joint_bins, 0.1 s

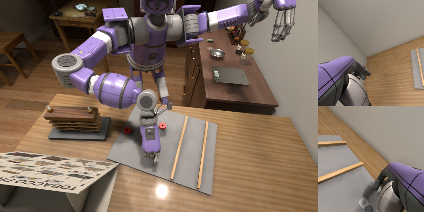R joints 123 43 -99 104 51 -72 81, 598 -150 856, 0 0 -100, 98 -18 0, 20, tips 17 22 107, 17 71 108, 6 43 75, -10 40 66. L joints 160 67 -71 107 96 -109 41, 419 300 1215, 0 0 -100, -100 0 0, 96, tips 15 12 123, 21 -106 124, 4 -106 125, -13 -107 122. Torso joints 336. Base. Camera 837 -228 1438, -61 22 -76, 29 96 4

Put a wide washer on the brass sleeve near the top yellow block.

125 128 127 127 125 130 130 54 128 128 128 128 128 128 128 128 128 128 128 128 128 128 128 128 128 128 128 255 128 128 128 128 128 128 128 128 128 128 128 128 128 128 128 128
